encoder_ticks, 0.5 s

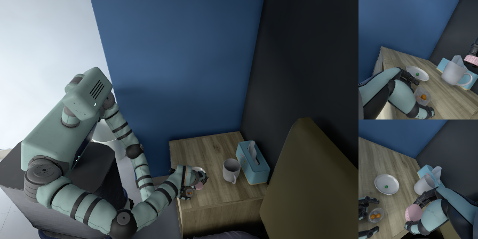R joints 100 39 -75 81 82 -54 35, 671 24 615, 0 0 -100, 65 76 0, 35, tips 13 15 105, 20 62 106, 6 63 105. L joints 62 -1 -54 56 86 132 -42, 621 49 507, 94 15 -32, 15 -99 -1, 37, tips 13 -5 104, 12 -74 105, 5 -36 63. Torso joints 25. Base. Camera 719 -598 1546, -15 74 -65, 98 17 -3
3185,2493,1199,2970,2977,1432,2443,35,13,15,105,20,62,106,6,63,105,2752,2036,1432,2680,3026,3547,1573,37,13,-5,104,12,-74,105,5,-36,63,25,0,0,2048

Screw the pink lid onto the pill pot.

3185,2493,1199,2970,2977,1432,2442,20,14,27,103,20,57,105,6,57,104,2783,2023,1388,2599,3090,3529,1658,37,13,-5,105,12,-74,105,5,-36,63,25,0,0,2048
